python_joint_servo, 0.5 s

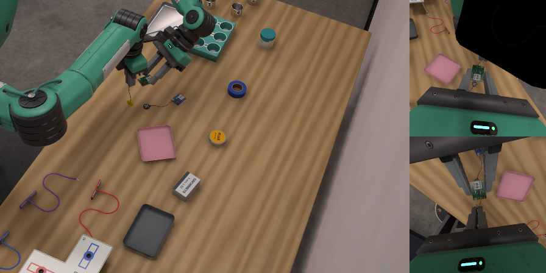R joints 103 18 -98 100 -78 83 -146, 532 8 942, -1 1 -100, 73 -69 -1, 3. L joints 94 29 -99 79 143 -81 90, 578 42 941, -52 -54 -67, -72 69 1, 29. Torso joints 543. Camera 867 -994 2127, -6 59 -80, 97 22 9
right.servo_j([1.804, 0.311, -1.718, 1.741, -1.362, 1.454, -2.552])
right.gripper.move(0.003)
left.servo_j([1.634, 0.499, -1.724, 1.384, 2.493, -1.412, 1.568])
left.gripper.move(0.029)
torso.move(0.543)

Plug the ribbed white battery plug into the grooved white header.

right.servo_j([1.800, 0.303, -1.719, 1.728, -1.364, 1.454, -2.557])
right.gripper.move(0.000)
left.gripper.move(0.015)
